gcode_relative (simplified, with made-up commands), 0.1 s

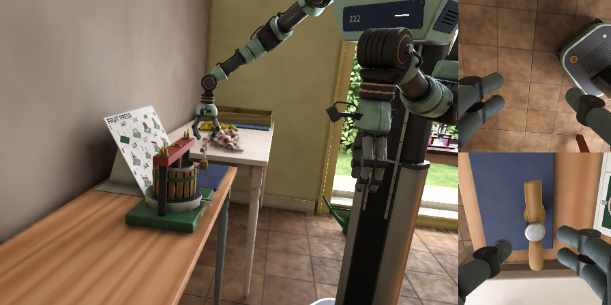R 222 -668 917, 0 0 -100, 71 -71 0, 41, tips 0 -29 145, 12 28 146, -12 29 147. L 444 211 1040, 0 0 -100, -68 -73 0, 56, tips 0 38 145, 12 -36 147, -12 -36 147. Base. Camera 1022 540 1228, -59 -76 -25, -80 60 7

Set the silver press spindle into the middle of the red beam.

T1 G91 G1 X0.6 Y0.0 Z-7.5 A0.0 B0.0 C0.0 S38.1
T1 M100 (thumb) 0.0 1.7 0.2
T1 M100 (index) 0.0 -2.3 0.0
T1 M100 (middle) 0.0 -3.3 -0.1
T2 G91 G1 X0.0 Y0.0 Z0.0 A0.0 B0.0 C0.0 S56.9
